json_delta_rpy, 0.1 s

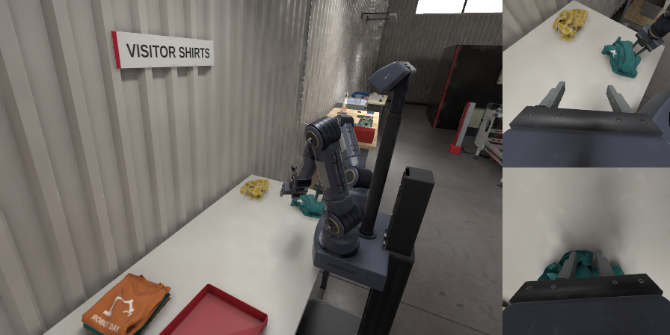R 282 -450 20, 13 -4 -99, -94 31 -14, 36. L 344 -31 247, 38 -60 -70, -85 -53 0, 80. Base. Camera -26 1124 889, 42 -82 -39, -88 -47 4

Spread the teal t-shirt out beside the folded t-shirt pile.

{"right": {"position": {"x": -0.1, "y": -0.3, "z": -0.6}}}
